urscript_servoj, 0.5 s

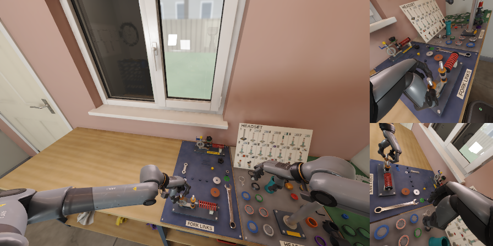R joints 112 107 -140 136 76 -21 9, 459 -273 230, 0 1 -100, 76 65 1, 39, tips 17 19 124, 26 74 125, 6 75 125, -15 74 121. L joints 27 64 -66 125 47 -38 39, 408 71 91, -28 -23 -93, -79 61 8, 12, tips 17 -26 108, 26 -64 109, 6 -45 66, -13 -42 59. Torso joints 763. Base. Camera 137 13 729, 81 12 -58, 15 -99 0
servoj([1.9528, 1.8604, -2.4364, 2.3766, 1.3242, -0.3695, 0.1589]) # right
rq_move(151) # right
set_thumb([0.017, 0.019, 0.124]) # right
set_index([0.026, 0.074, 0.125]) # right
set_middle([0.006, 0.075, 0.125]) # right
set_ring([-0.015, 0.074, 0.121]) # right
servoj([0.4636, 1.1156, -1.1458, 2.1864, 0.8152, -0.6588, 0.6788]) # left
rq_move(224) # left
set_thumb([0.017, -0.026, 0.108]) # left
set_index([0.026, -0.064, 0.109]) # left
set_middle([0.006, -0.045, 0.066]) # left
set_ring([-0.013, -0.042, 0.059]) # left
set_torso([0.763])
set_base([0.000, 0.000, 0.0000])

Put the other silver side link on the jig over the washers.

rq_move(150) # right
set_index([0.027, 0.075, 0.125]) # right
set_middle([0.006, 0.074, 0.125]) # right
servoj([0.4781, 1.1404, -1.1293, 2.2238, 0.8382, -0.6786, 0.6897]) # left
rq_move(221) # left
set_index([0.026, -0.066, 0.109]) # left
set_middle([0.006, -0.044, 0.074]) # left
set_ring([-0.013, -0.040, 0.065]) # left
set_base([0.000, 0.000, -0.0002])
